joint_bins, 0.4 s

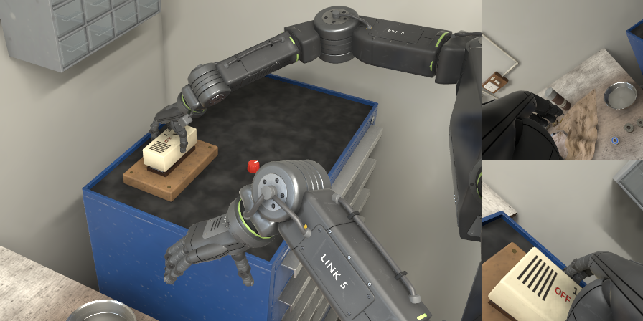R joints 88 26 -102 67 57 -61 72, 692 -175 72, 0 0 -100, 95 -31 0, 52, tips 12 7 105, 21 72 105, 5 72 106, -8 36 47, -19 35 43. L joints 74 80 -55 124 74 -80 42, 466 325 244, 0 0 -100, -100 0 0, 81, tips 13 10 103, 18 -89 104, 3 -90 105, -11 -90 102, -24 -88 86. Torso joints 833. Base. Camera 327 853 848, 15 -78 -60, -98 -21 3

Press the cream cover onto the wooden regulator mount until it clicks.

126 121 129 114 136 126 116 119 128 128 128 128 128 128 128 128 128 128 128 128 128 128 128 128 128 128 128 128 128 128 255 128 128 128 128 128 128 128 128 128 128 128 128 128 128 128 128 128 128 128
